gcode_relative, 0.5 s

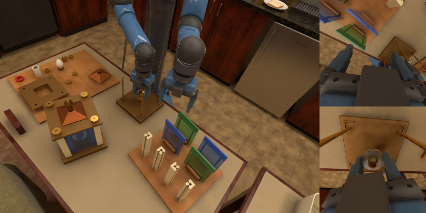R 440 137 83, 0 0 -100, -10 -99 0, 51. L 556 312 237, 0 0 -100, 0 -100 0, 94. Base. Camera 1026 358 765, -62 -13 -77, -36 93 13

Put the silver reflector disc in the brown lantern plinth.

T1 G91 G1 X-0.6 Y-0.1 Z-40.8 A0.5 B-0.3 C0.0 S41.2
